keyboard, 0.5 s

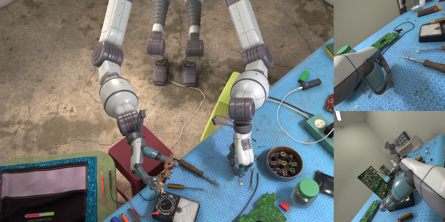R -5 1256 587, 83 19 -52, -50 -15 -85, 72, tips 20 -7 154, 22 120 155, 7 51 138. L 262 1387 683, -14 99 -6, -36 0 93, 0, tips 24 -44 133, 28 -67 136, 9 -55 81. Camera 1397, 0 83 56, 100 0 0

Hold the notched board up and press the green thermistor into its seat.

R> d1 x15 L> d6 f8 w11 e5
